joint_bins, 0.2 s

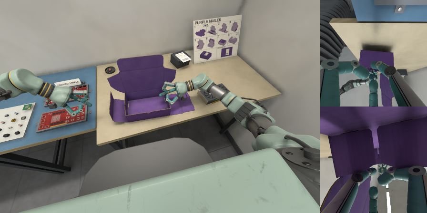R joints 40 38 -48 72 -75 74 20, 536 -123 89, 8 95 -32, -76 26 59, 9, tips 0 0 147, 16 9 108, -17 9 108. L joints 78 57 -91 84 -79 76 28, 514 258 137, -2 -62 -78, 83 43 -36, 10, tips 0 0 147, 16 -10 108, -17 -10 108. Torso joints 444. Base. Head -13 55. Camera 94 -14 628, 55 -13 -82, -22 -98 0

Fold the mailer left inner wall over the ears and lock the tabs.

128 129 128 129 128 127 129 25 128 128 128 128 128 128 128 128 128 128 125 128 121 129 132 120 18 128 128 128 128 128 128 128 128 128 128 128 128 128 128 128
